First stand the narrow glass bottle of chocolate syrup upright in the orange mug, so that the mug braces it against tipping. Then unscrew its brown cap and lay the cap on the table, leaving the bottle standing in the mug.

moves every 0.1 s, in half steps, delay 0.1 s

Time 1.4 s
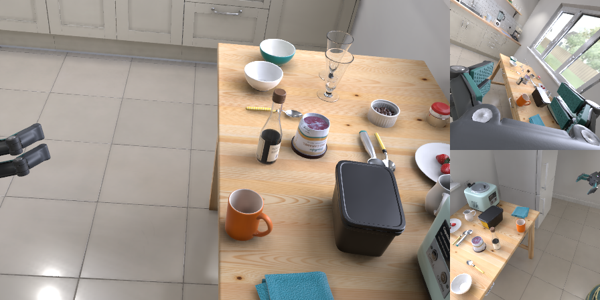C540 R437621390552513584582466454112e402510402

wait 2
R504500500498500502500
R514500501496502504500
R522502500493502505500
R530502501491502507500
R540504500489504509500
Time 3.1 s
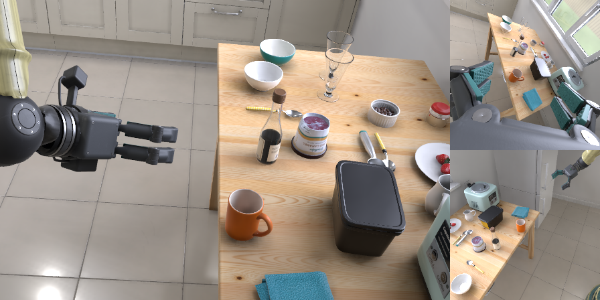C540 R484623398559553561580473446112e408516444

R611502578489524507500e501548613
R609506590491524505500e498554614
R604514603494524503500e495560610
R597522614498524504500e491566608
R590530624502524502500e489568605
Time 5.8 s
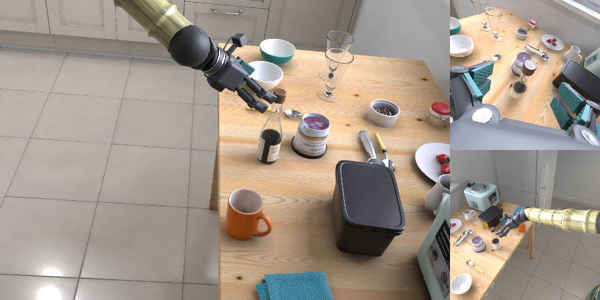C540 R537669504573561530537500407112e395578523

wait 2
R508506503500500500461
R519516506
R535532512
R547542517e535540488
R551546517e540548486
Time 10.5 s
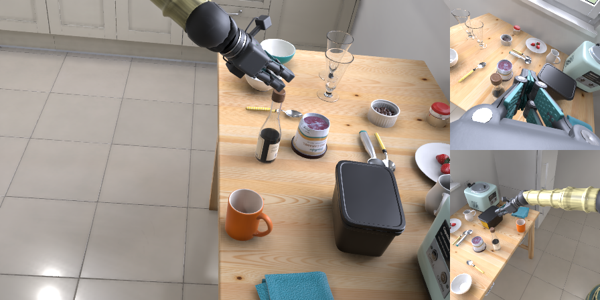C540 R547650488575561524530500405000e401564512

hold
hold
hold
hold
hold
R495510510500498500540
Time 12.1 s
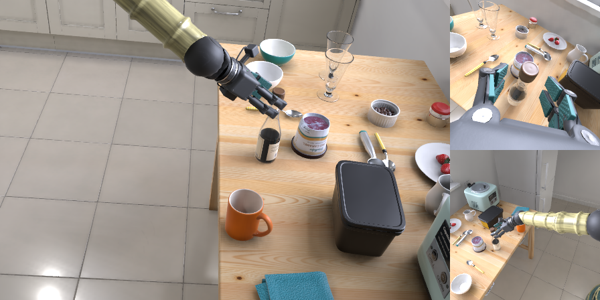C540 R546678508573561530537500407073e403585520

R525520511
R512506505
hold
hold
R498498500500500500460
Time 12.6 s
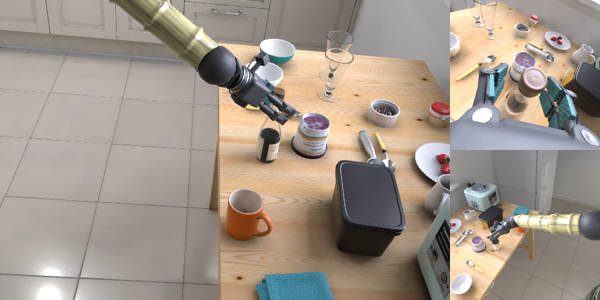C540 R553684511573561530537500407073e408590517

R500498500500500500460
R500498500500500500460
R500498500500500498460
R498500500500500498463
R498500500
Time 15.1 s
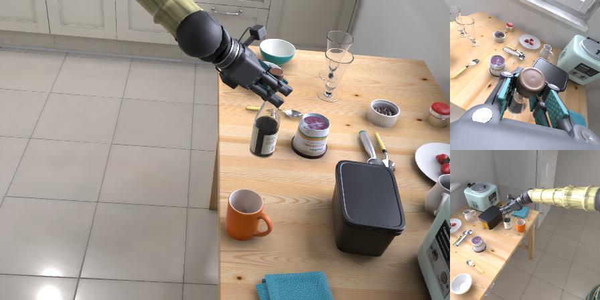C540 R543650475577561519524500403027e401563511

R474500405500512500500
R475504409500510500500
R478510421500508500500e518504486
R482512438500508500500e515510491
R488512463e510510497
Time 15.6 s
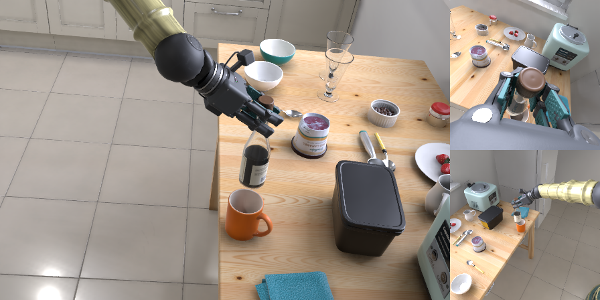C540 R537652451579561512515501401027e405562507

R492508481
R495504491498502500500
hold
hold
hold
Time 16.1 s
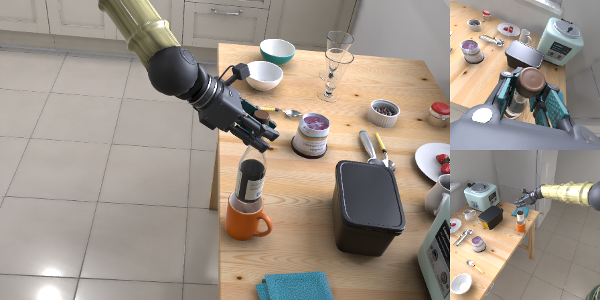C540 R535655445579561509512500401027e407564507

R496502500
R496514500
R498532500
R498546500e516538506
R498558498e517548508
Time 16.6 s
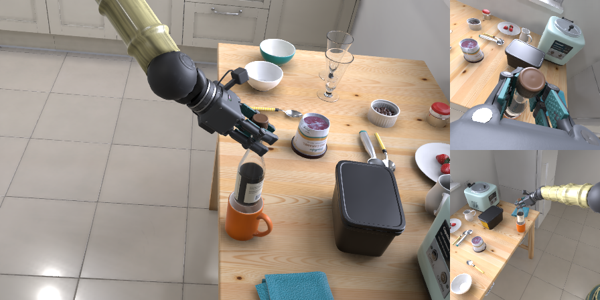C540 R535658445579560509512500401027e408567507

R498564498e517554508
R498564500e517554506
R496560502e516548504
R496550502e512540503
R496540500e510536503
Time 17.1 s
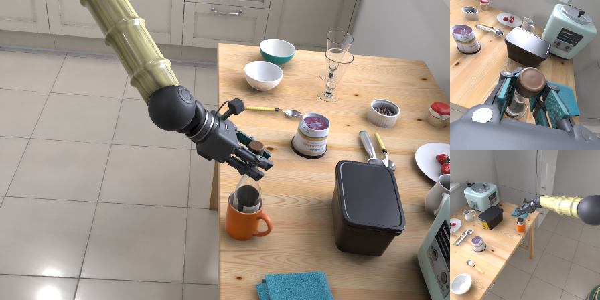C540 R535676445579560510512500401027e413580509

R498524500e506524503
R498510500e504514500
R496506502
R498506502500500502500
hold
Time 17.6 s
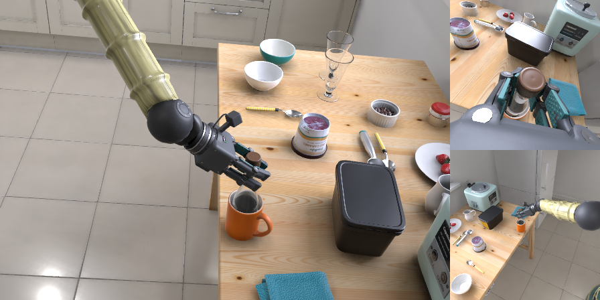C540 R535681444579560510512500401027e414586510

R498506500
R498508500502500502540
hold
R498508502500500502500
hold
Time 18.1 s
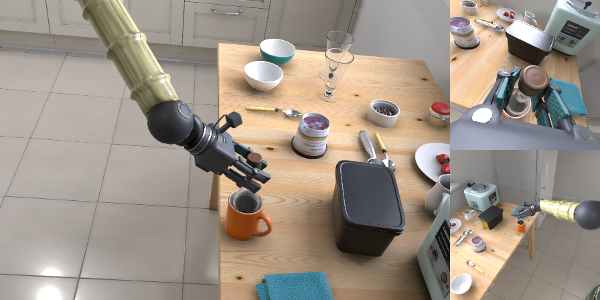C540 R535682445579561510512500401045e415586510

hold
hold
R500496500
R500482500501496510500
R498462500504492522500e515414453
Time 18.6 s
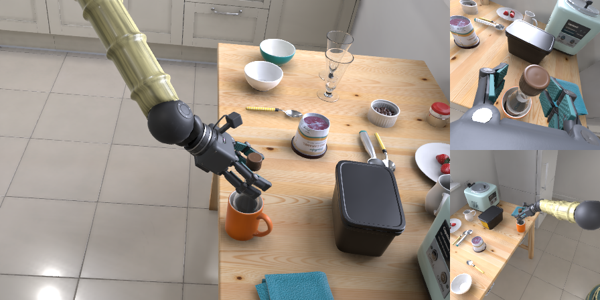C540 R535682445579561510512500401072e414586510

R496436500505490531500e512400445
R494422501506490537500e506400442
R494422501504492541500e504408442
R496428500502494540500e505432448
R496444500500496542500e509470467
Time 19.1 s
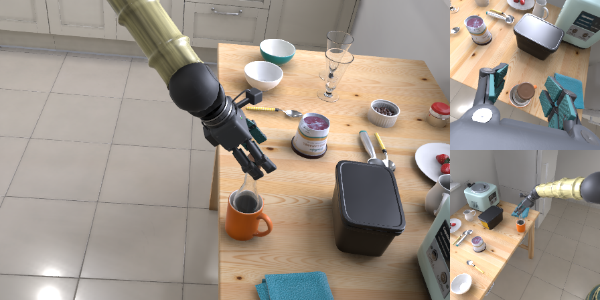C540 R534667445558580518518509402072e416562496

R496466500493498546500e520508482
R496488500487500547500e527534493
R496502500483502545470e530552499
R496510498482504538500
R496514498480504534500
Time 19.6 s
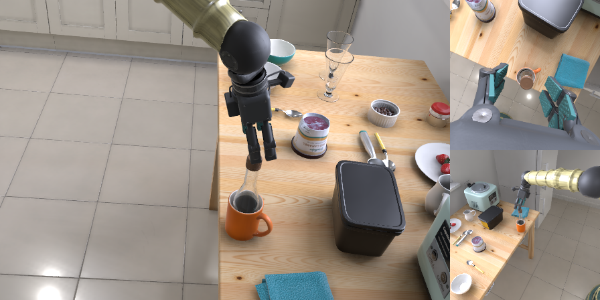C540 R533659445521597512515509402072e421564492

R496512498483502526500
R498510500490500517500
R498506502495500508500
hold
hold
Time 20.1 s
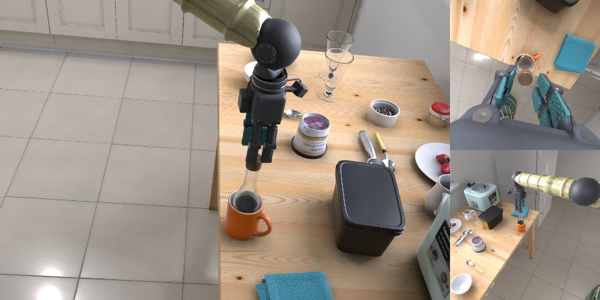C540 R533663444500600500512500401042e426575491

hold
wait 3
R500500500
hold
hold
hold
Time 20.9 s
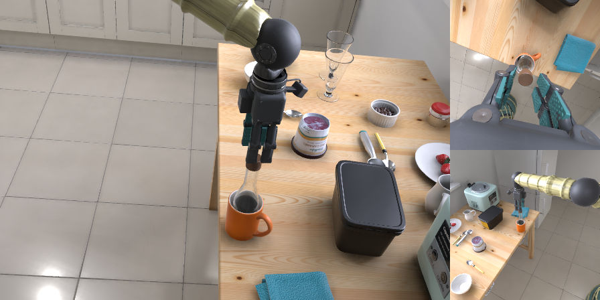C540 R533663444500600500512500401042e426575491

R498498502500500500478
R498502500
R498508498
R498512498
R498514500
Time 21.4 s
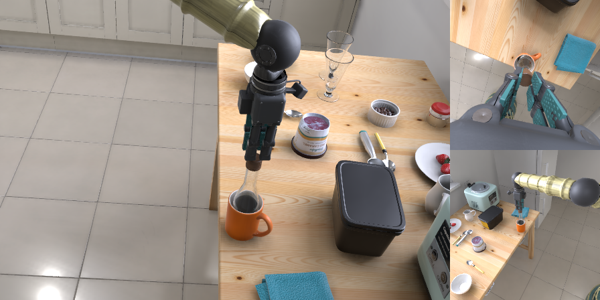C540 R533664444500600500512500401020e427575491

R498516502
R498522502e504518504
R498534502
R500544500500498502500
R500550500500486502500
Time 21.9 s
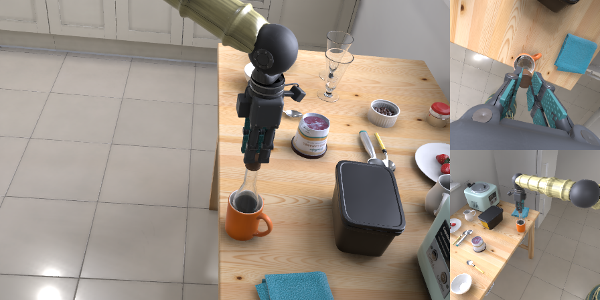C540 R533665444501600500512500401020e427577491

R500552500500470502500
R500552500500448504500e509510493
R500552498500426504500e509504489
R502552496500408502500e510496485
R504552496500398502500e510490479
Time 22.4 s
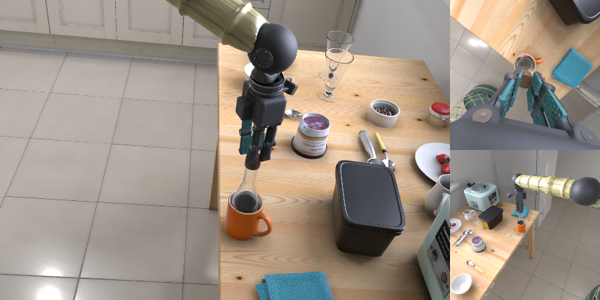C540 R532665445501600500547499412021e427574490

R504550498498392502500e510488477
R504550500498388502500e508486477
R502548500500386502500e511482473
R502546500500386502500e511480469
R502544498500388502500e512480465
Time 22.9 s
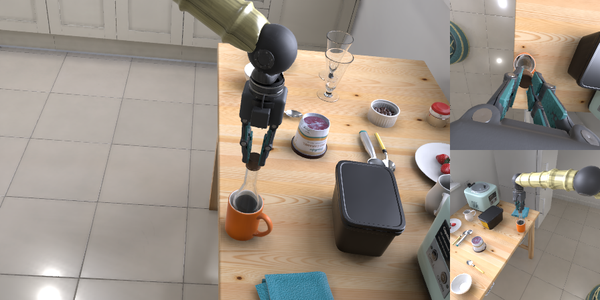C540 R532665444501600500600499491021e428566483

R502542498498388502500e512478463
R502538498498388502500e512476459
R502536500498388502500e512478457
R500534498500388502500e513478453
R500532500500386502500
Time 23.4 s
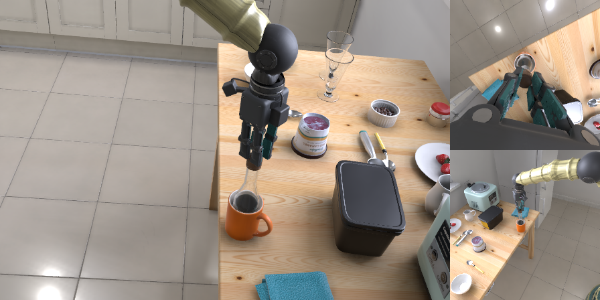C540 R533665444501600500560500580021e429556473

R502530498498388502500
R502530498498388502500
R502530498498386500500e514482443
R500530498500388500500e514486443
R500528498500388502500
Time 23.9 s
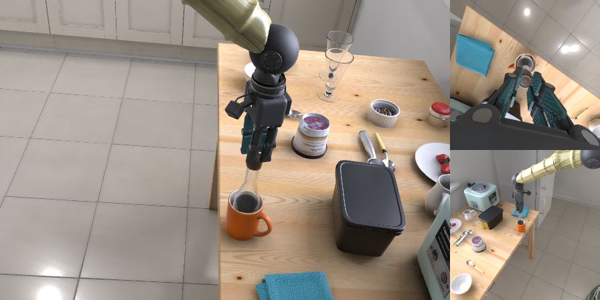C540 R533665444501600500461501592020e430548459

R500528498498388502500
R500528498498388500500
R500528498498388500500e515496435
R500528498498386500500e517502433
R502528498500388500500e515506431
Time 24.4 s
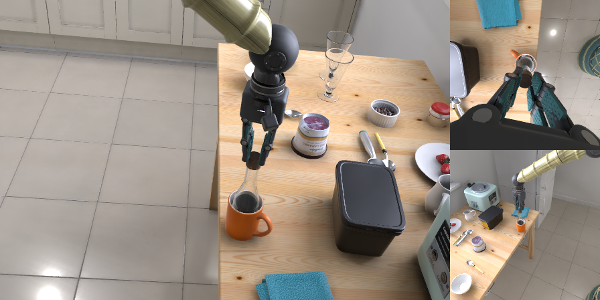C540 R533665444500600500401500513021e432543441

R500528498500390502500
R500526496498390500500
R500520498498398500500
R500512498500414500500
R500498498500446500500
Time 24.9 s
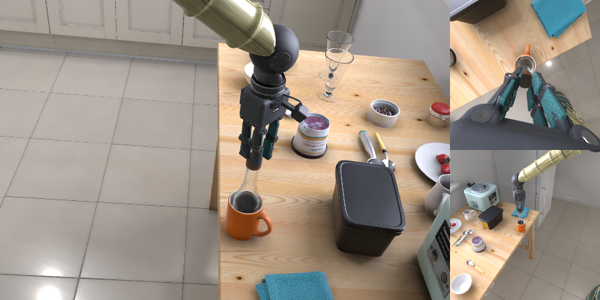C540 R533665444500600499435500424020e434543424

R500484498500478500526
R500482502
hold
hold
hold
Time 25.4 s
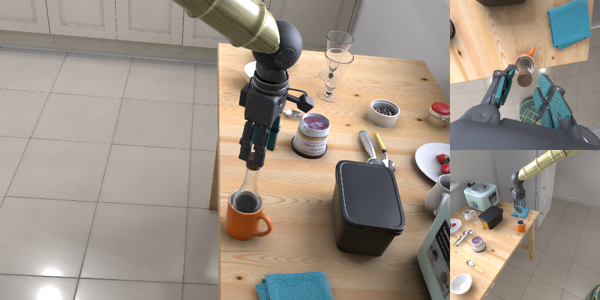C540 R533663444500600500455500410047e434542418

hold
hold
hold
hold
hold
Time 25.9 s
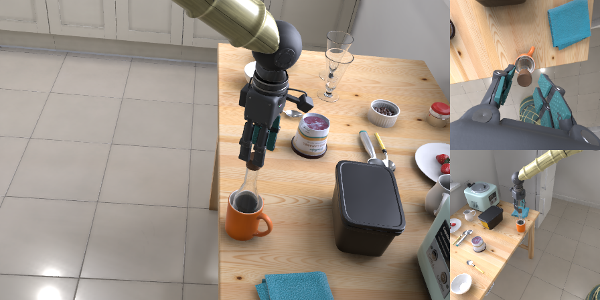C540 R533663444500600500455500411046e434542418

hold
R498500500500544500500e495492534
R498498502500590500500
R498496504500608500500
R496498504500608500500
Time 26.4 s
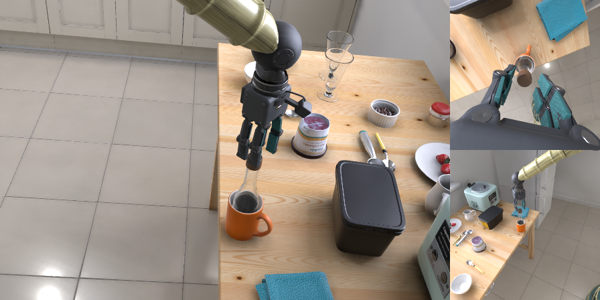C540 R533663444500600500429500430046e433541425

R496498502502608500500e491502571
R498498500502608500500
R500502500500608500500
R500502500500608500500
R498498502500608500500
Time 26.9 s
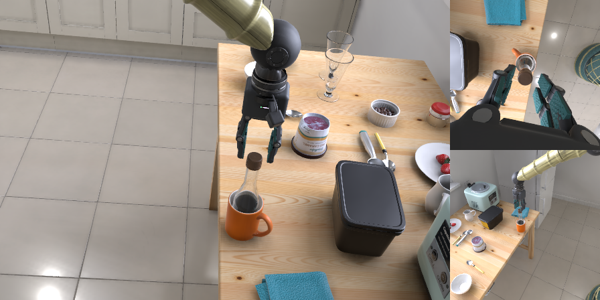C540 R533663444500600500403500523046e431541443

R496498502500608502500e491520567
R498498502500608500500
R498500500500608500500e493526564
R498500500502608500500
R498500500502608500500
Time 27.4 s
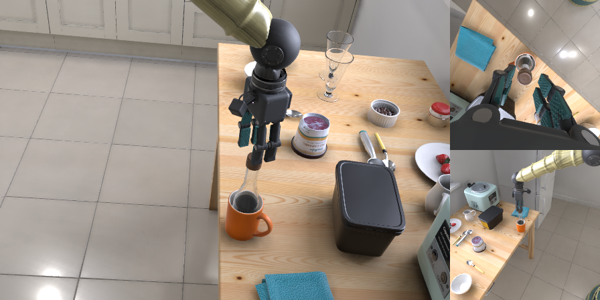C540 R533663444500600500469500595046e429546460

R496500500500608500500e494534558
R498500502500608502500
R498500504500608500500
R498500500500606500500e495536546
R496498500500608500500
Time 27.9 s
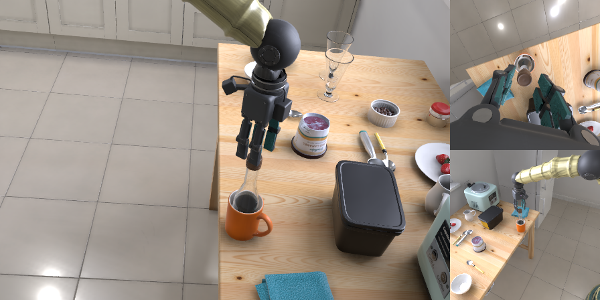C540 R533663445500600500565500576046e427555474

R498498500500608500500e496538540
R498500502502608500500
R498502500502608500500e499538532
R498500500500610500500
R498500502500610500500
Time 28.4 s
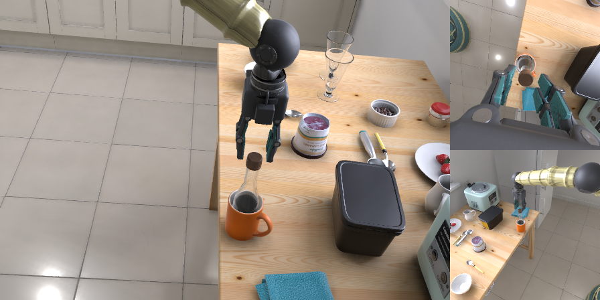C540 R532663444500600500599500486046e427565484

R498498502500608500500e497536526
R498498500500606500500
R498500500500608500500e498534522
R498500500500602500500
R498500500500562500500
